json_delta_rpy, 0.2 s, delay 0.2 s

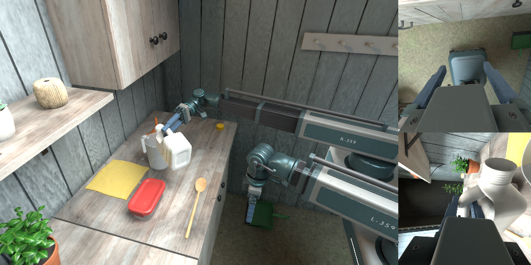R 795 -119 1125, 33 91 -26, -6 -26 -96, 25. L 428 14 950, 1 0 -100, 0 -100 0, 80. Camera 458 583 1632, 23 -80 -55, -96 -27 0

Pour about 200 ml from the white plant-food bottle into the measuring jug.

{"right": {"position": {"x": 0.0, "y": 0.3, "z": 0.1}, "grip": 0.00}, "left": {"position": {"x": -0.3, "y": 0.2, "z": -0.1}}}
